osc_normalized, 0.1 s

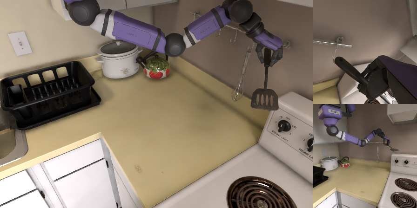R 676 -232 454, 17 4 -98, 82 -55 12, 17, tips 15 30 122, 22 62 123, 4 61 123, -12 60 120, -28 58 108. Base. Camera 66 -903 850, 18 77 -61, 97 -23 -1

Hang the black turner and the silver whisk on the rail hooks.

[0.006, 0.001, 0.000, -0.010, 0.009, 0.000, 0.96, 0.000, 0.000, 0.000, 0.000, 0.000, 0.000, 0.000, 0.000, 0.000, 0.000, 0.000, 0.000, 0.000, 0.000, 0.000, 0.000, 0.000, 0.000]
